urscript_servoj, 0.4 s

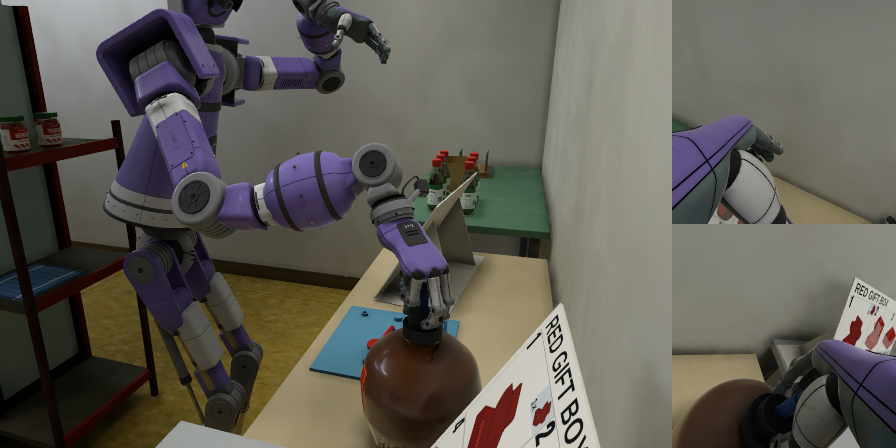R joints 41 37 -3 82 7 -86 51, 513 -491 224, 0 0 -100, 53 -85 0, 34, tips 8 22 124, 25 72 125, 5 70 125, -10 43 56. L joints 96 42 -39 134 71 -93 118, 397 30 607, 15 -77 -63, -96 -27 11, 96, tips 15 12 123, 21 -106 124, 4 -106 125, -13 -107 122. Torso joints 509. Base. Camera 457 -1159 572, -10 95 -30, 100 10 -1
servoj([0.7072, 0.6490, -0.0453, 1.4376, 0.1156, -1.4958, 0.8984]) # right
rq_move(165) # right
set_thumb([0.008, 0.022, 0.124]) # right
set_index([0.025, 0.072, 0.125]) # right
set_middle([0.005, 0.070, 0.125]) # right
set_ring([-0.010, 0.043, 0.056]) # right
servoj([1.6813, 0.7283, -0.6876, 2.3322, 1.2441, -1.6291, 2.0511]) # left
rq_move(0) # left
set_thumb([0.015, 0.012, 0.123]) # left
set_index([0.021, -0.106, 0.124]) # left
set_middle([0.004, -0.106, 0.125]) # left
set_ring([-0.013, -0.107, 0.122]) # left
set_torso([0.509])
set_base([0.000, 0.000, 0.0000])

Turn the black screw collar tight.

servoj([0.7127, 0.6452, -0.0486, 1.4331, 0.1118, -1.4985, 0.9031]) # right
rq_move(127) # right
set_thumb([0.012, 0.012, 0.124]) # right
set_index([0.025, 0.080, 0.125]) # right
set_middle([0.005, 0.080, 0.125]) # right
set_ring([-0.010, 0.042, 0.059]) # right
